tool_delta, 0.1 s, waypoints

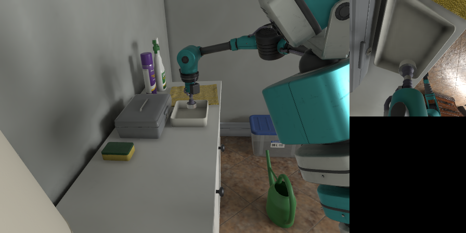R 26 420 902, 0 100 -1, 87 0 49, 0. Camera 496, -4 46 89, 100 9 0

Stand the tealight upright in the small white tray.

R521512502500501499500
